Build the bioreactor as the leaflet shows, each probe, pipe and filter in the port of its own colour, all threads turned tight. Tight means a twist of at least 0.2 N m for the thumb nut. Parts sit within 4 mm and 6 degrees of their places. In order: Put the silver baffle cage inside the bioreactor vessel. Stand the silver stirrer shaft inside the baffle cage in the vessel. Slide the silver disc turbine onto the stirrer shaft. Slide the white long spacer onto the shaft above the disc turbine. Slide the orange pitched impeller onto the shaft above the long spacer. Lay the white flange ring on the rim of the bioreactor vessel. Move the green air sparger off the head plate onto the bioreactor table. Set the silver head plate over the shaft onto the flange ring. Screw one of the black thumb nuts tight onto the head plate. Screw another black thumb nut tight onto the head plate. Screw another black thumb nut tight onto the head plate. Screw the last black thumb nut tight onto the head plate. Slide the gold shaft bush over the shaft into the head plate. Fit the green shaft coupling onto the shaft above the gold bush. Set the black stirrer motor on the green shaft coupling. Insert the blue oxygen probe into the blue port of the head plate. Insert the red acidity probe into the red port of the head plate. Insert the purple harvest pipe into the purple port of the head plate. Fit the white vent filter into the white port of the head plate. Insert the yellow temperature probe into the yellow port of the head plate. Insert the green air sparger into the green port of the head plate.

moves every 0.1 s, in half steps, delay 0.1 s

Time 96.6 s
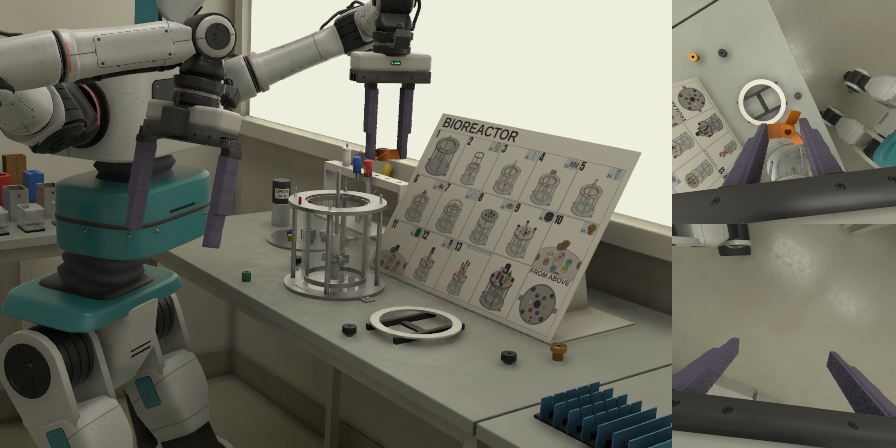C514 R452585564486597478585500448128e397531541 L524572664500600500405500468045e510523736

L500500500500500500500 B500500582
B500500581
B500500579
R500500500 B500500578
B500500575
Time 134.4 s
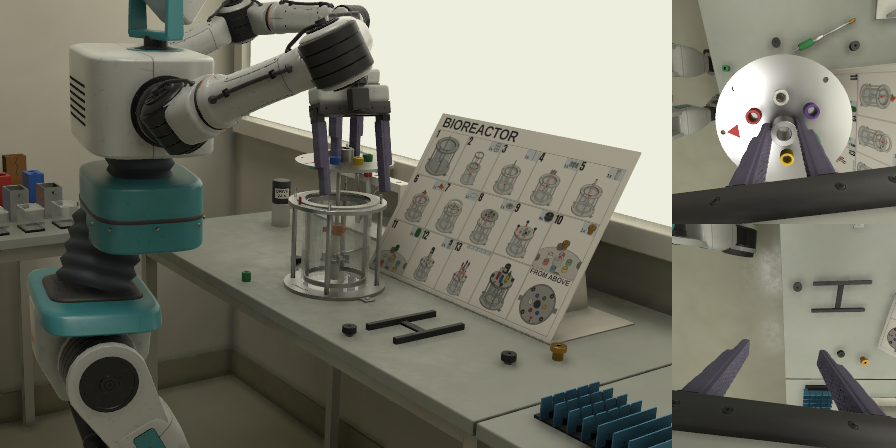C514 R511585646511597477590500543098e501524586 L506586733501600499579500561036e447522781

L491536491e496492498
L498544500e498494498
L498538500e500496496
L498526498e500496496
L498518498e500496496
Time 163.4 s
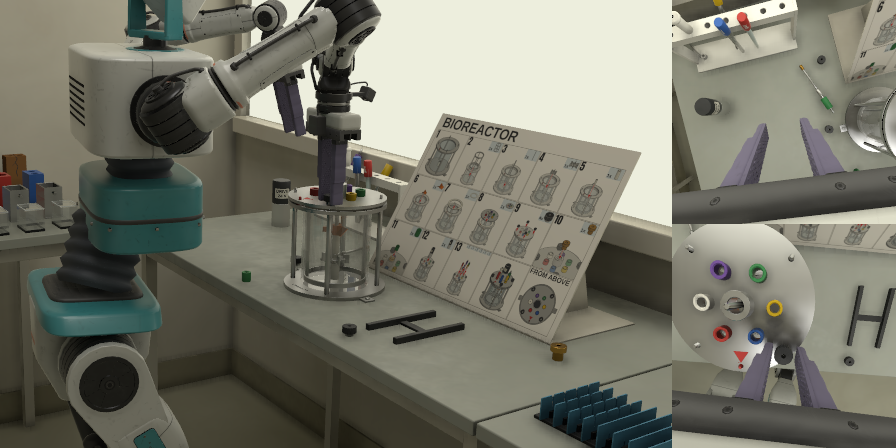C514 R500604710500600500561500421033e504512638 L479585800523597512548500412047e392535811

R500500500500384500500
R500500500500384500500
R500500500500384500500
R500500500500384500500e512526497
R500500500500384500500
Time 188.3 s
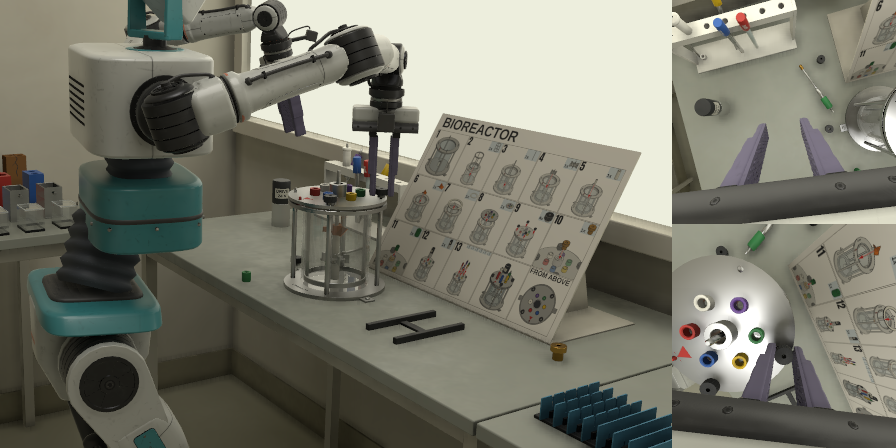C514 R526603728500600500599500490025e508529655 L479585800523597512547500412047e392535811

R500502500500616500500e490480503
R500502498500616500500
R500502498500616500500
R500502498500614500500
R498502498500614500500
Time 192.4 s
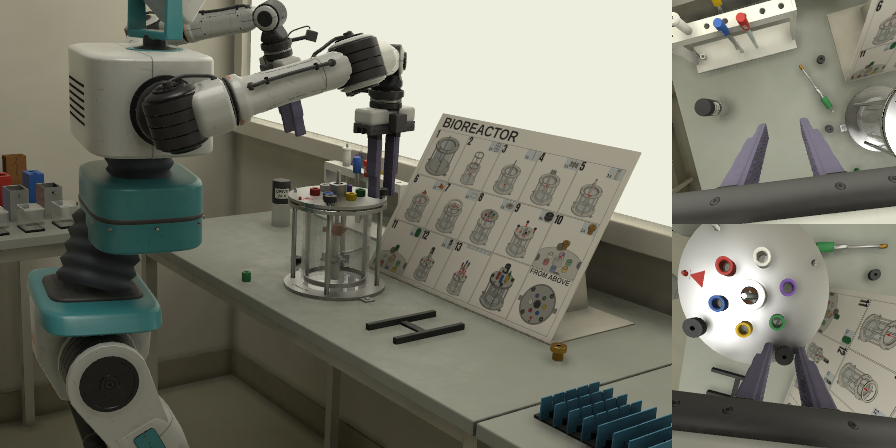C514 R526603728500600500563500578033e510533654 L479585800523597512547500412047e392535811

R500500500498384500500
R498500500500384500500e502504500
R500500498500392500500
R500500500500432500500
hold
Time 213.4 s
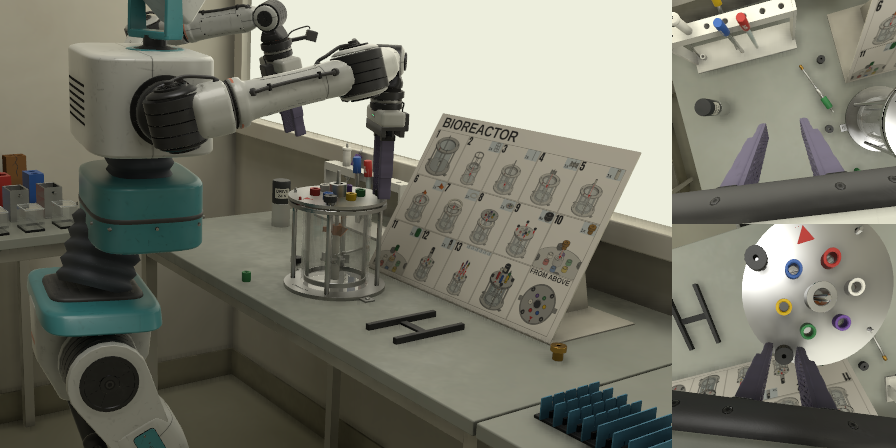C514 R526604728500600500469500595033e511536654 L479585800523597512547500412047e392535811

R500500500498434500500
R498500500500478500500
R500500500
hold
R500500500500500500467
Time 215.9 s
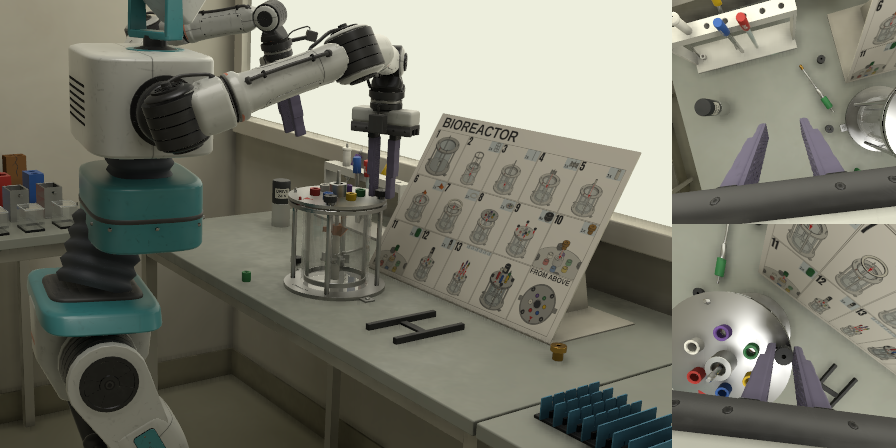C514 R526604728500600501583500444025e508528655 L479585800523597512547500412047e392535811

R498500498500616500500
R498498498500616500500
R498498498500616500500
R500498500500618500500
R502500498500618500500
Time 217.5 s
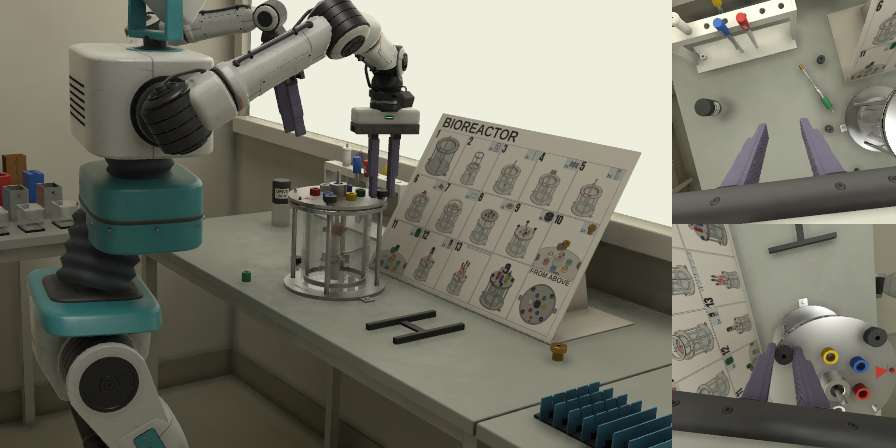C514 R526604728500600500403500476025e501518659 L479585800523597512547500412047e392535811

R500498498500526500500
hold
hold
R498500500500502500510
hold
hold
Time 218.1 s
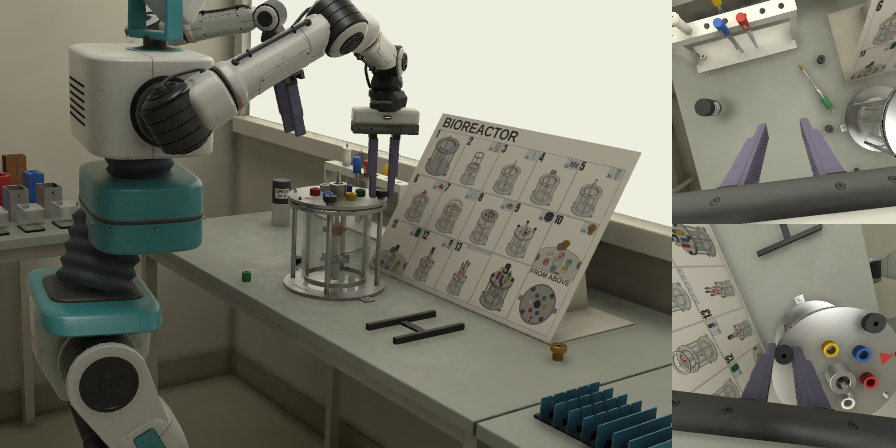C514 R526604728500600500401500490025e500517659 L479585800523597512547500412047e392535811

hold
R500496500
R502476500
R503458494500496500500
R506456464500474500500
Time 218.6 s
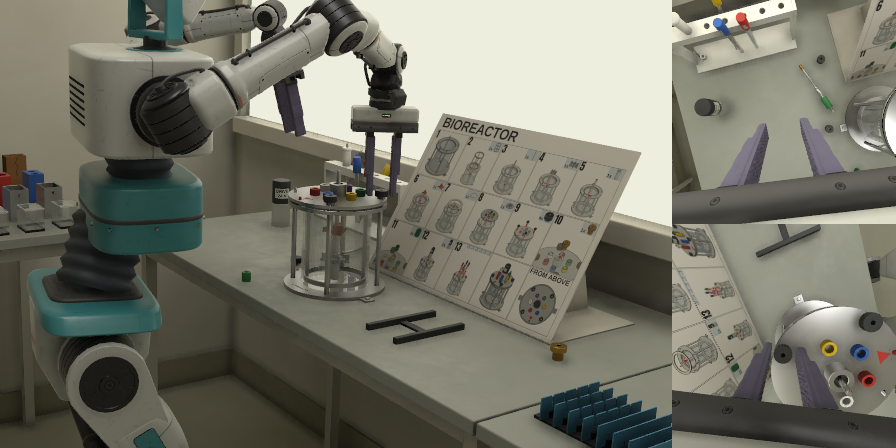C514 R526602728500600500400500490035e500517659 L479585800523597512547500412047e392535811

R511466433500452500500
R515478413500438502500
R516486407498432502500
R518490403498430500500
R516494403500428500500
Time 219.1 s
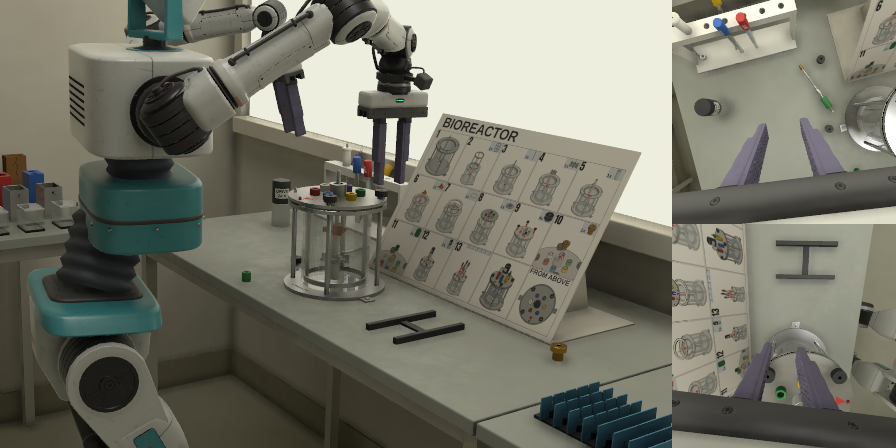C514 R529593710500600500415500448035e503511640 L479585800523597512547500412047e392535811

R516498403500428500500
R516502403498430500500
R516506403498430500500e499514413
R516510405498428500500
R516514405498428502500
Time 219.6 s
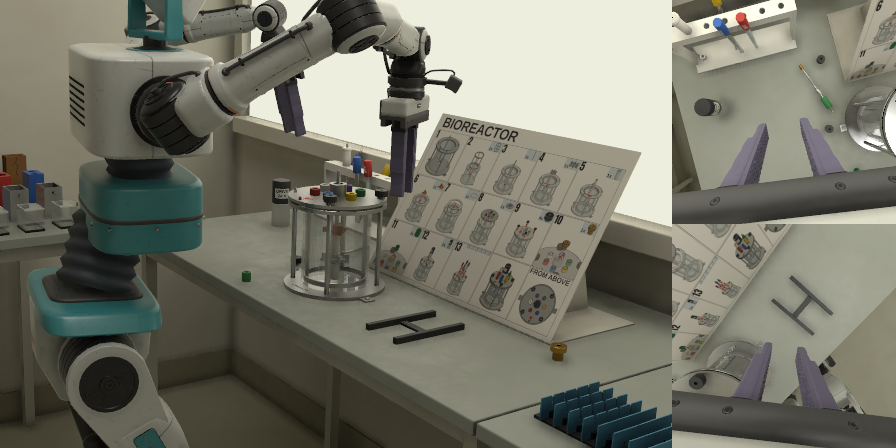C514 R533593683501600501467501406035e506513613 L479585800523597512547500412047e392535811

R516518409498432502500
R514518425500444500500
R510514445500458500500
R505508470498476500500
hold
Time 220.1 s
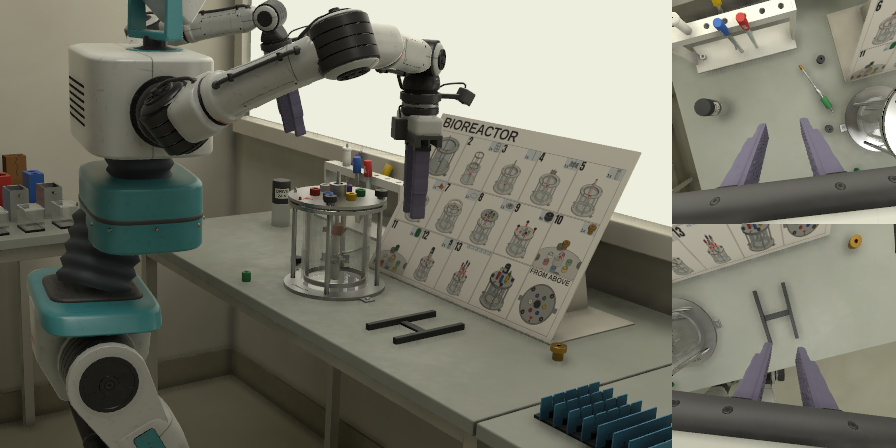C514 R537597661500600501523501403035e504522593 L479585800523597512547500412047e392535811

hold
hold
B501500501
B510500509
B525500522
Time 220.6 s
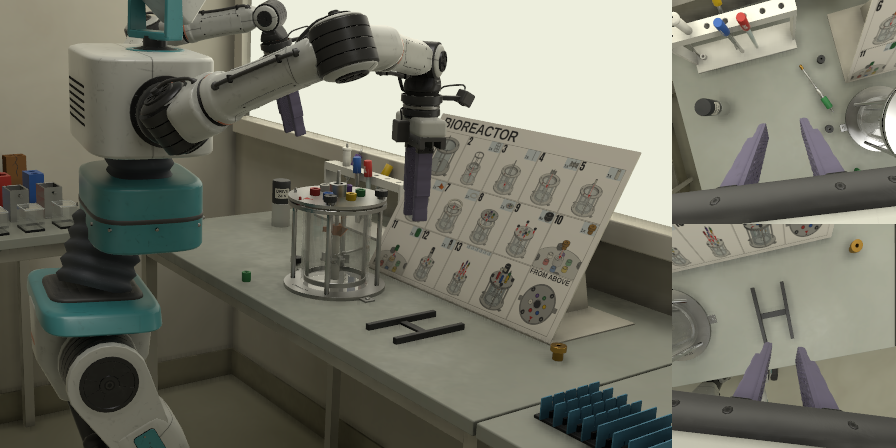C514 R538598660500600500527500404035e504522593 L479585800523597512547500412047e392535811

R504502504 B539501534
L504504504 B545502540
B541502537
B529501526
B512500511
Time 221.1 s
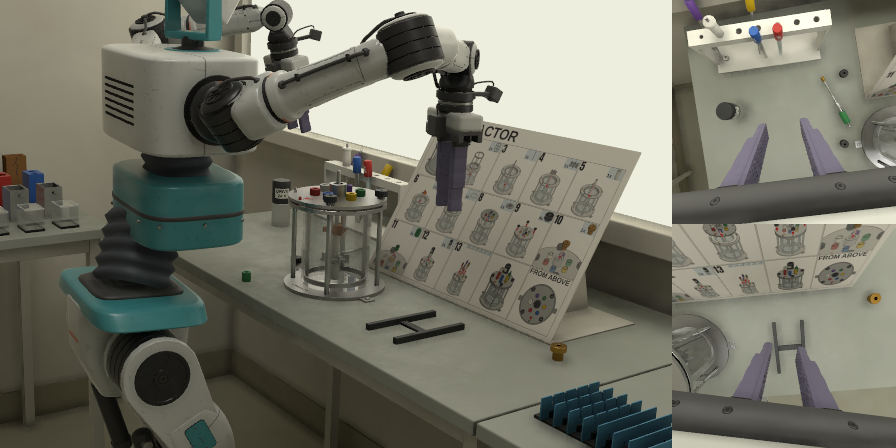C514 R556598685500600500538500407035e530522614 L481585818521597515557500418047e393535818

R497498494 L498498496
hold
hold
hold
hold
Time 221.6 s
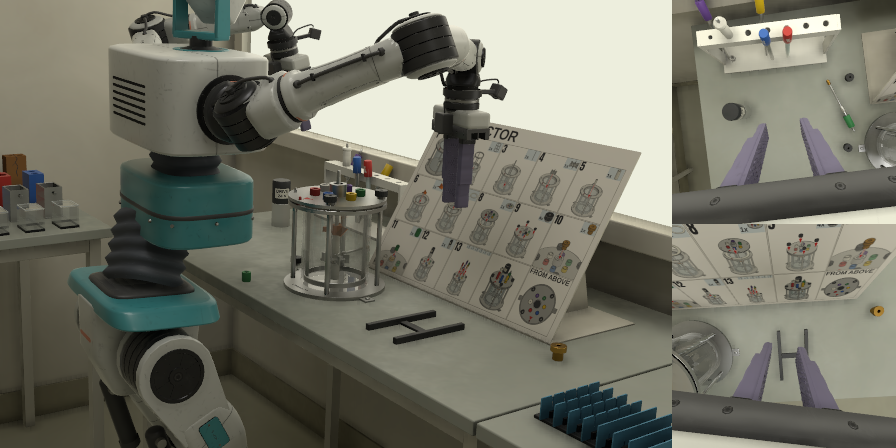C514 R558597688500600500540500408035e534522618 L480585820521597515559500419047e393535818

hold
L517518492498490502503
L536540482496480502500
L551556473494472503500
L560566468492466503500
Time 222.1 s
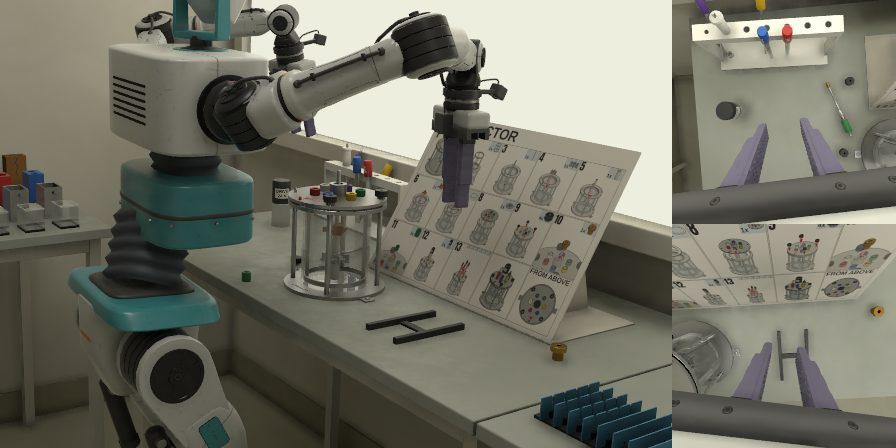C514 R558597688500600500540500408035e534522618 L484589818519597515565499424047e398534819

L564572467492462503500
L564572465492462503500e585502491
L564572465490462503500e586508487
L564570465490462501500e586516483
L566572465492464501500e585522479
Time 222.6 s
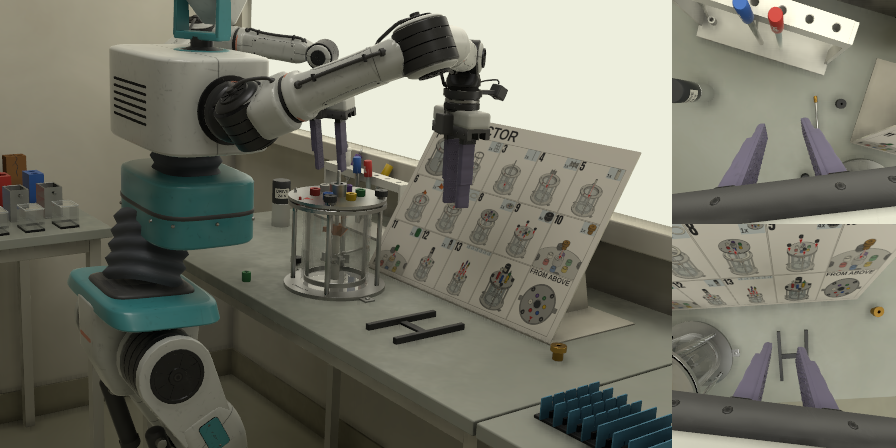C514 R558598688500600500540500408035e534522618 L501608808510599512587497451050e422535817

L566572465492464503500e585530473
L566570465492462503500e582538469
L566570465492462501500e576540464
L566570465490464501500e575544458
L564568467492464501500
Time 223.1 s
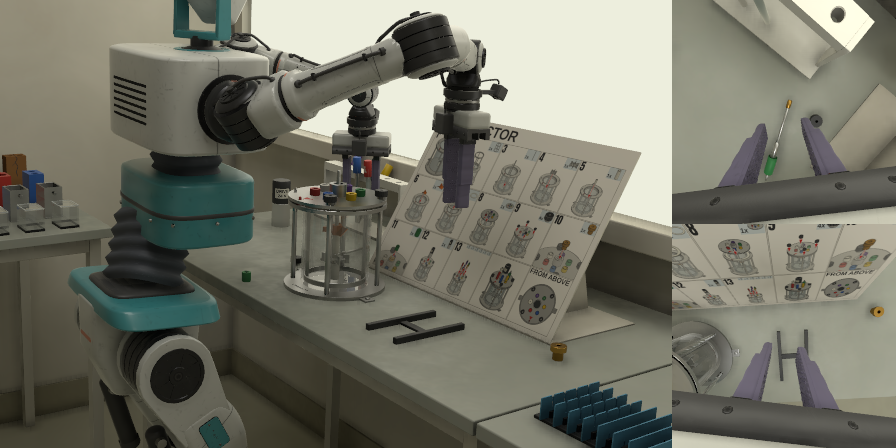C514 R558598688500600500540500408035e534522618 L520628798503600506599498486050e446544809

L553558472494470501500
L543544478494478501500
L523522488496488500500
L506506497
hold
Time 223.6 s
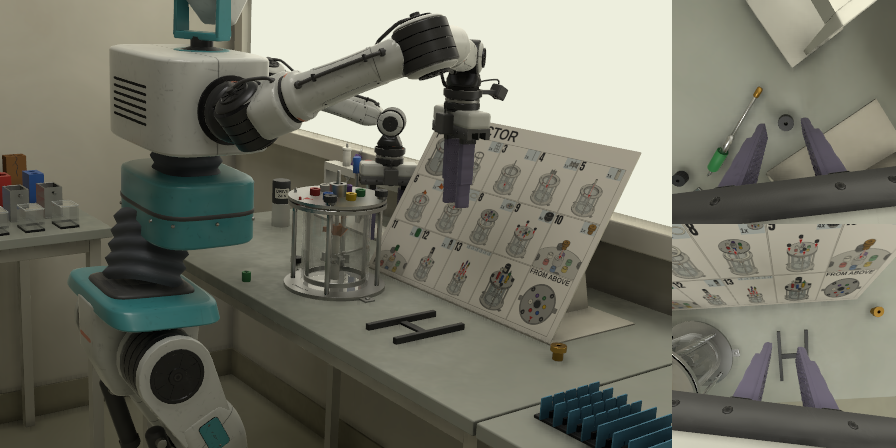C514 R558598688500600500540500408035e534522618 L532642791499600500599501511050e460555797

hold
hold
hold
L502518500
L504536498500498500500
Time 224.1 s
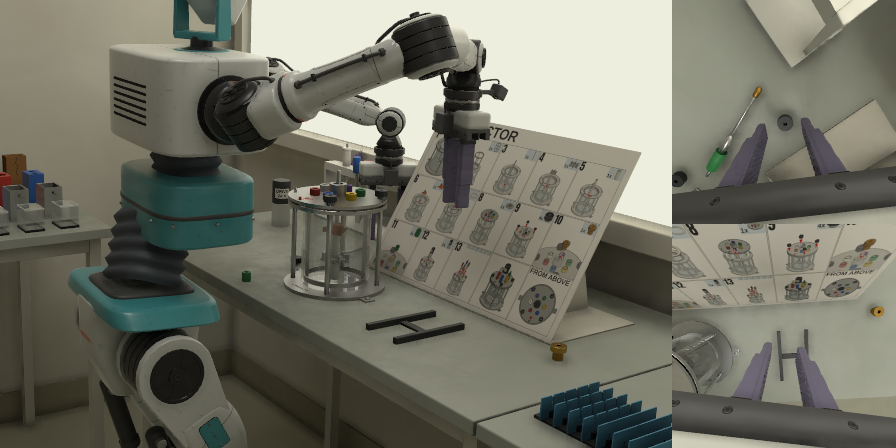C514 R558597688500600500540500408035e534522618 L532643792500600500599500511050e460555798

L502542498
L502536500
L500522500
L500508498
hold
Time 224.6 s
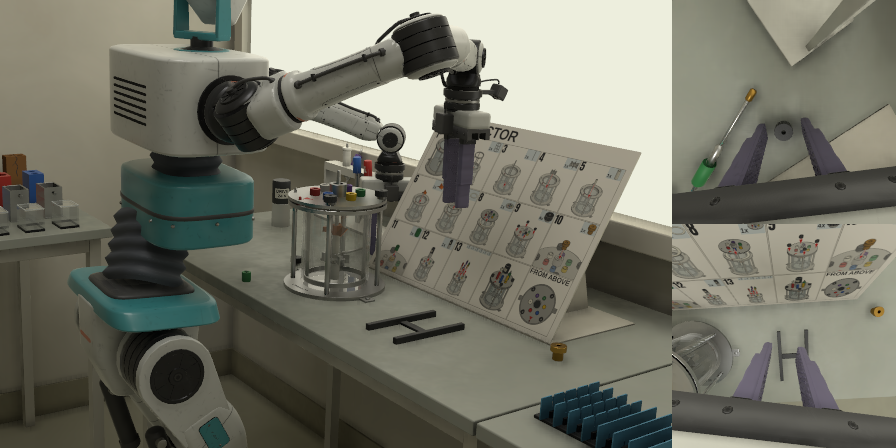C514 R558598688500600500540500408035e534522618 L533651791500600500599500511050e462560796

L500500500
L500500502500500500460
L500500502500500500460
L500500500500500500460
hold
L500500500500500500462
hold
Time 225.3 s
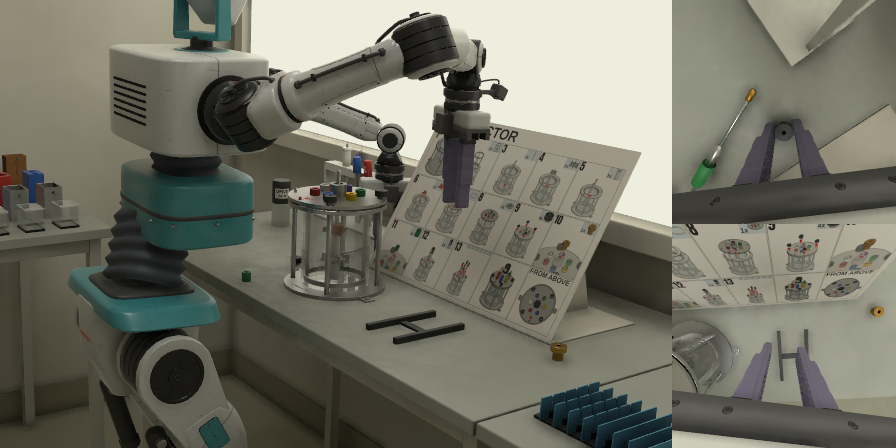C514 R558598688500600500540500408035e534522618 L533651791500600500599500511025e462560796

L500496500
L500478500
L494460499e491466511
L468450495e472454531
L441446488
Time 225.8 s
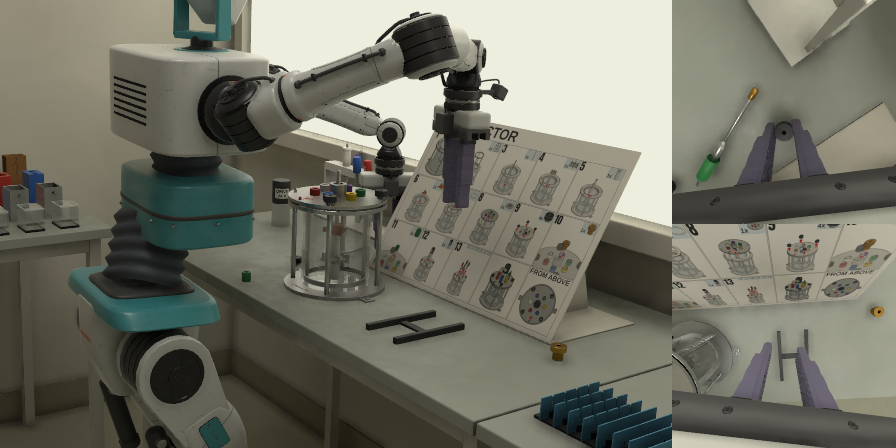C514 R558597689500600500540500408035e534522618 L532647791500600500599500511025e461557797

L423444484
L419442483
L422438477
L429434470e449452523
L440428461
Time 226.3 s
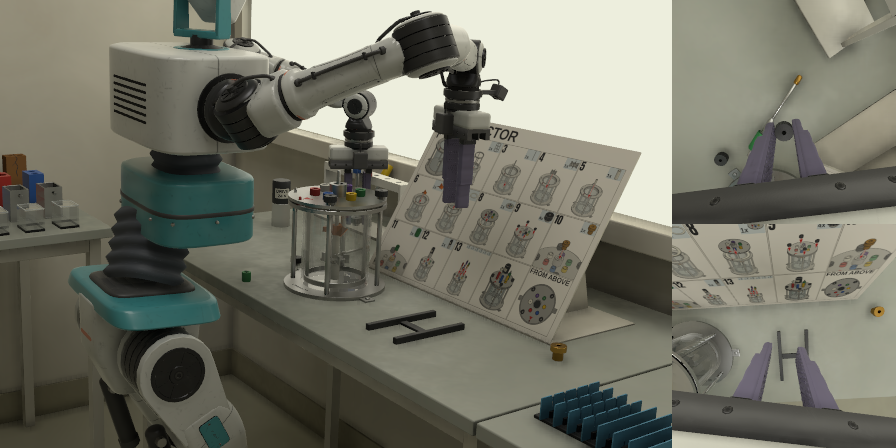C514 R558598688500600500540500408035e534522618 L513631787501600500599499511025e444544810

L451424454
L461420450
L470420446
L474420445
L474420441e498452484
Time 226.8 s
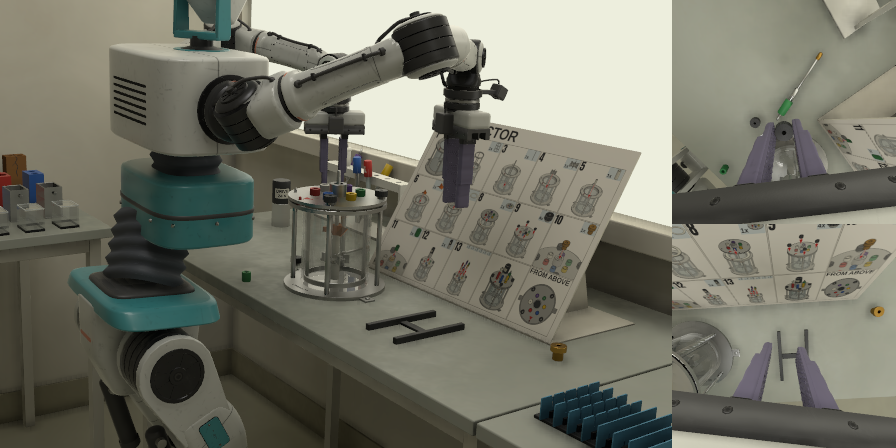C514 R558597688500600500540500408035e534522618 L500610774501600500599499512025e435532812

L471428434
L468442428
L462464420
L461484411
L460500409e528474469
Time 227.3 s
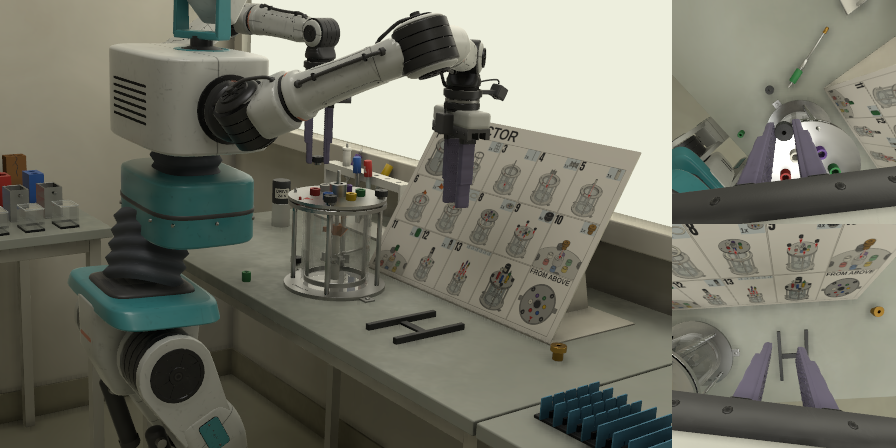C514 R558598688500600500540500408035e534522618 L491593755501600500599499511025e436521807

L461510413e530476467
L471522436
L482526462
L492518483
hold
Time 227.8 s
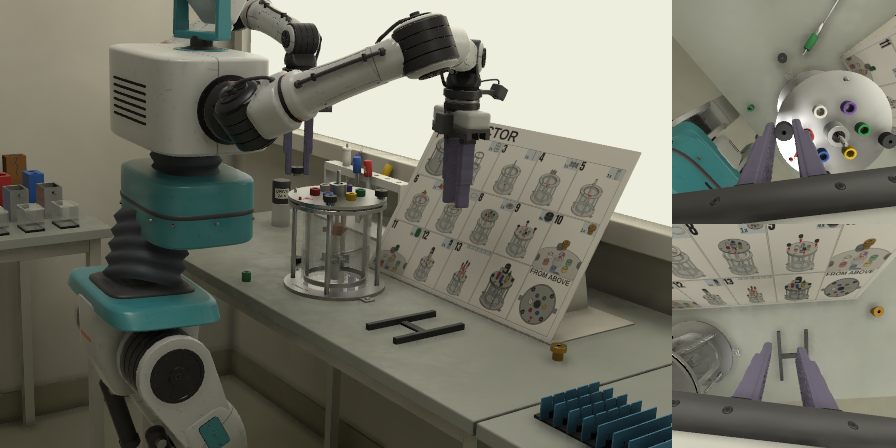C514 R558598688500600500540500408035e534522618 L483596736500600500599500511025e444516799

hold
hold
L500516498
L500530498
L500530498
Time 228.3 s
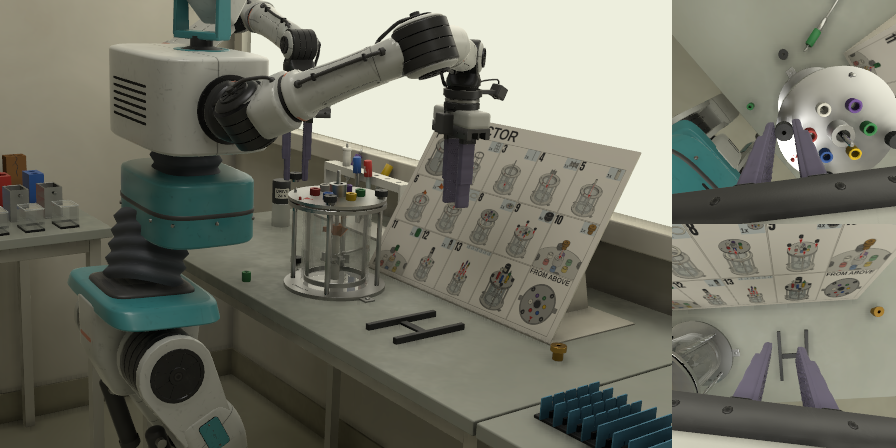C514 R558597688500600500540500408035e534522618 L482599735500600500599500511025e445517799

L500522500500508500500
L500512500500542500500
L500504498498580500500
L500502498498604500500e507526509
L500502498500606500500
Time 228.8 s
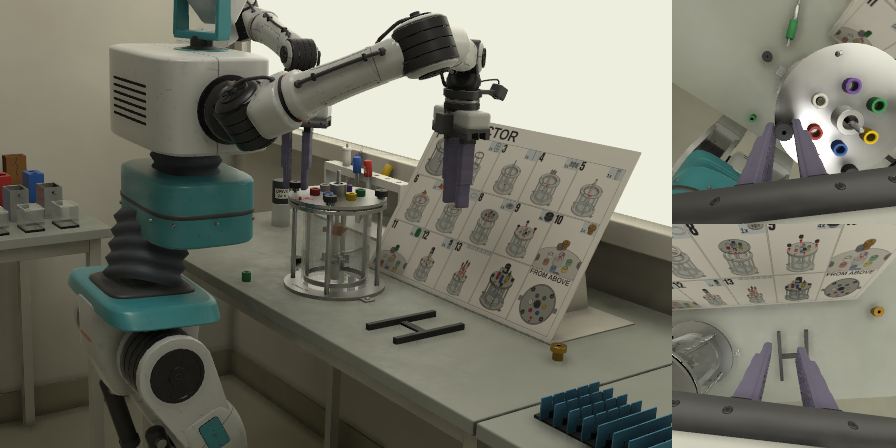C514 R558598689500600500540500408035e534522618 L482603735500600500595500470025e447522800

L500502498500566500500
L500502498500524502500
hold
hold
L500502498498522500500
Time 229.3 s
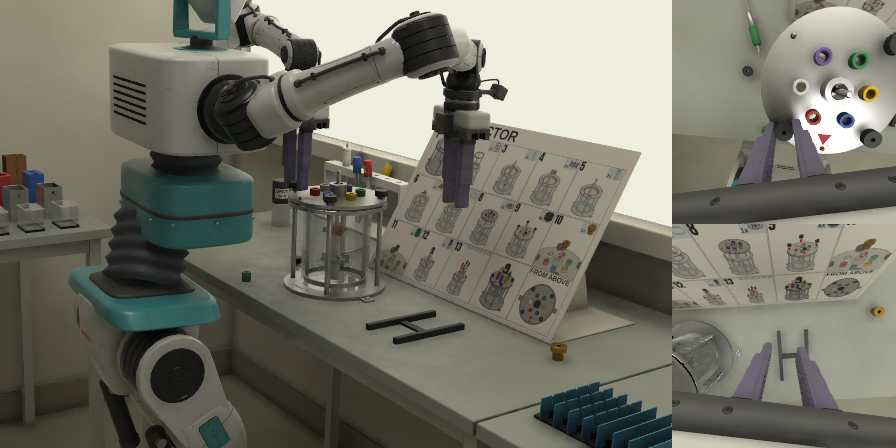C514 R558598688500600500540500408035e534522618 L483603735500600500576500435025e448525801

L500502498498550500500
L500502500500578500500
L500502500500602500500e506522505
L500502500500612500500
L500502500500612500500
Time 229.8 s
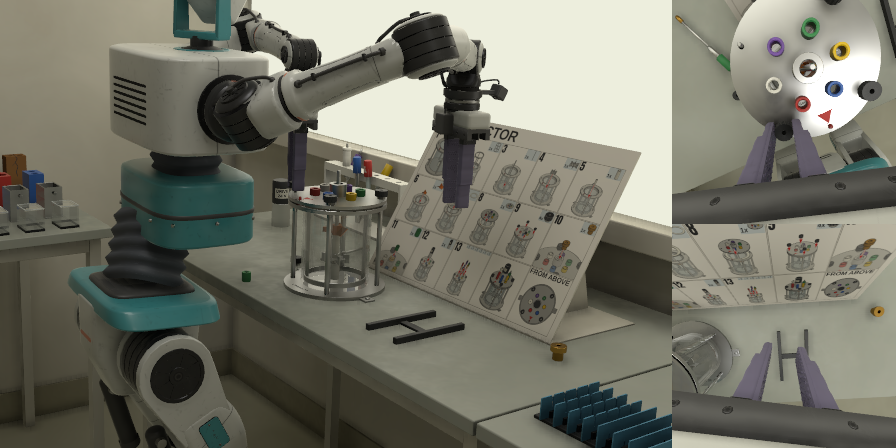C514 R558598688500600500540500408035e534522618 L483603735500600500519500402025e449529802

L500502500500614500500e508522501
L500502500500614500500
L500504500500614500500
L500504500500614500500e506520501
L500504500500614500500
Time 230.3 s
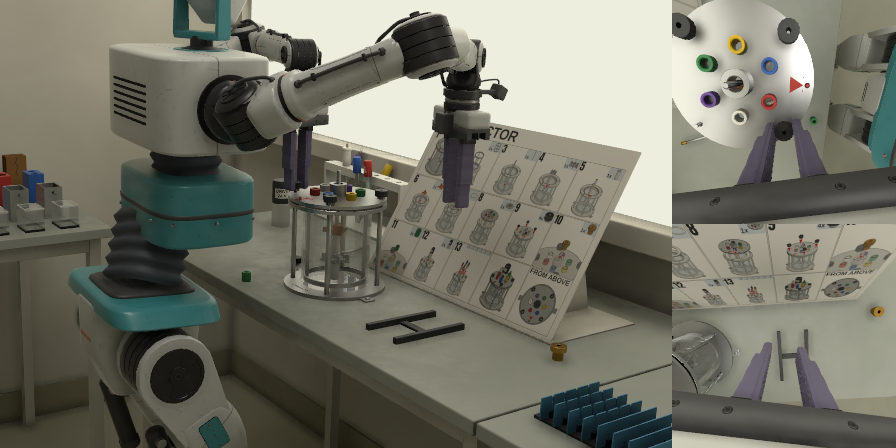C514 R558597688500600500540500408035e534522618 L483603735500600500423500436025e451536803

L500504502500614500500
L500504502500612500500
L500504502502612500500e506516499
L500504502502614500500
L500504502500614500500
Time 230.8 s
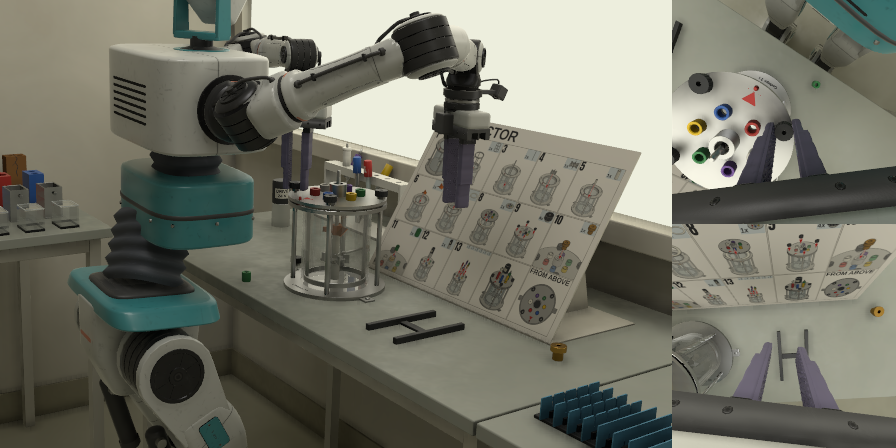C514 R558597688500600500540500408035e534522618 L482603735500600500407500537025e452541803

L502504500500614500500
L502504500500614500500e504516498
L502504500500614500500
L502504500500614500500
L502504500500614500500
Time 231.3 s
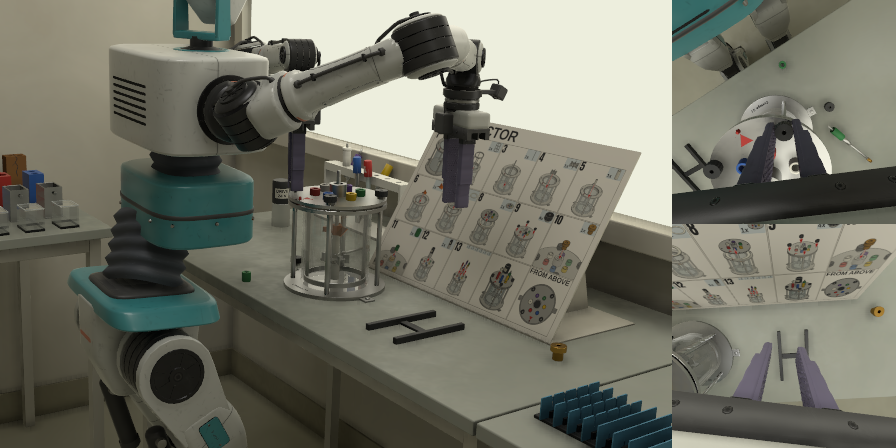C514 R558597688500600500540500408035e534522618 L482603735500600500488500599025e453546803

L502504500500612500500e502514500
L502504500500612500500
L502504500500606500500
L502504500500566500500
L502504498500524500500
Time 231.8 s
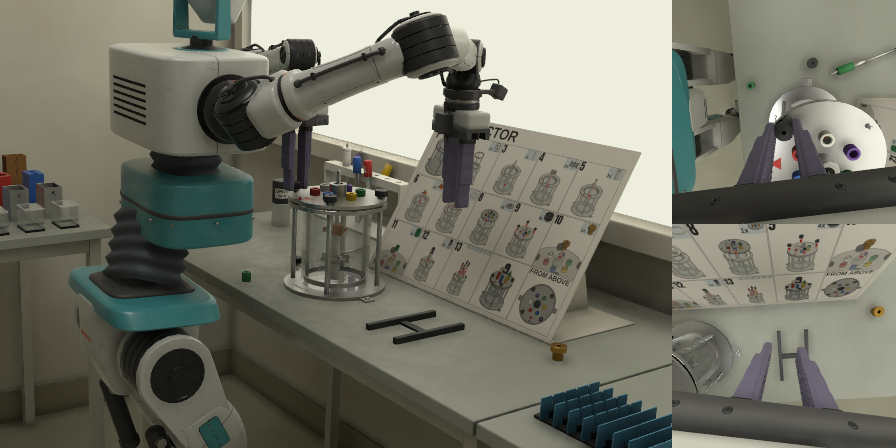C514 R558597688500600500540500408035e534522618 L482603735500600500577500564025e454550803

hold
hold
L502504498500500500510
L502504500500500500508
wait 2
L500500500500494500500
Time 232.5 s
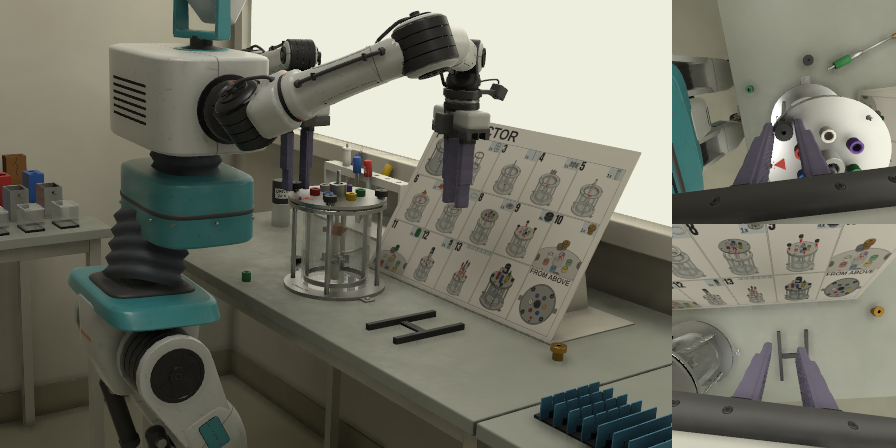C514 R558598688500600500540500408035e534522618 L483604735500600500580500560035e454551803

L500498500500466500500
L500498500500432500500
L500500500500406500500e496480502
L500500500500392500500
L500500500500386500500
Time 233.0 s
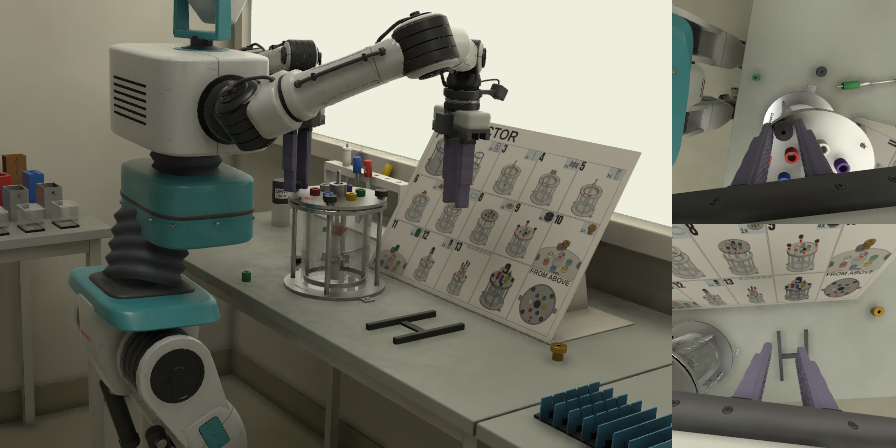C514 R558598688500600500540500408035e534522618 L483604735500600500545500589033e454549803

L500500500500384500500
L500500500500382500500
L500500500500384500500e496478500
L500500500500384500500
L500500500500384500500
